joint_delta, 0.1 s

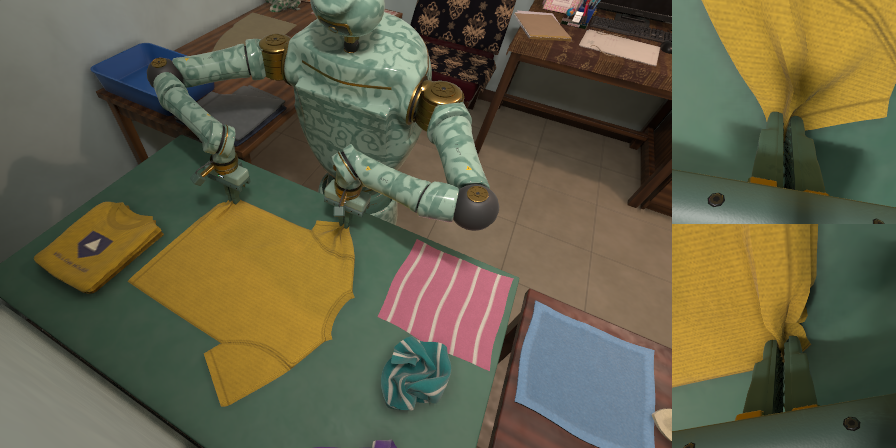R joints 103 50 -96 124 -129 100 43, 455 -196 775, 0 0 -100, 0 -100 0, 4. L joints 102 38 -98 137 110 -103 -49, 372 123 777, 1 0 -100, 0 -100 0, 4. Torso joints 167. Base. Camera 962 391 1541, -57 -29 -77, -48 87 3

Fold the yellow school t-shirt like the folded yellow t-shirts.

R497505498500499496497515 L494499497498492501499515 B500500500
